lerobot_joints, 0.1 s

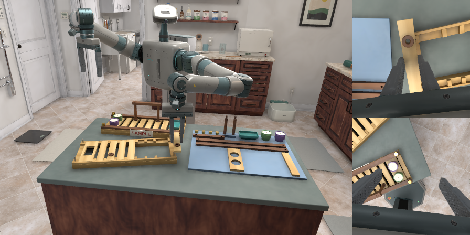R joints 119 12 -95 79 -63 96 -112, 603 1 318, 0 0 -100, 0 -100 0, 128. L joints 77 72 -68 101 86 -99 70, 547 515 92, 1 2 -100, 67 -74 0, 29. Torso joints 659. Base. Camera 1325 1126 636, -72 -57 -40, -63 78 2
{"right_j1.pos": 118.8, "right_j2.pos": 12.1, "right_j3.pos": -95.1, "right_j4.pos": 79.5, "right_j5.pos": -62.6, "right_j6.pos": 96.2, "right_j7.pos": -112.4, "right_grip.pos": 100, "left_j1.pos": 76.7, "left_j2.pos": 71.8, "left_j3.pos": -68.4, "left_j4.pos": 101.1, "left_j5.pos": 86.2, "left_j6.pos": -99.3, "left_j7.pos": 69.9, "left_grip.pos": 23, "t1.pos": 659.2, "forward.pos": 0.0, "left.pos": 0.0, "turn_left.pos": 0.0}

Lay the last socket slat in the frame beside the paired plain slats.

{"right_j1.pos": 119.0, "right_j2.pos": 12.1, "right_j3.pos": -95.0, "right_j4.pos": 79.2, "right_j5.pos": -62.5, "right_j6.pos": 96.4, "right_j7.pos": -112.5, "right_grip.pos": 100, "left_j1.pos": 79.0, "left_j2.pos": 63.3, "left_j3.pos": -70.4, "left_j4.pos": 100.3, "left_j5.pos": 84.5, "left_j6.pos": -99.8, "left_j7.pos": 79.3, "left_grip.pos": 14, "t1.pos": 656.4, "forward.pos": 0.1, "left.pos": 0.0, "turn_left.pos": 0.0}
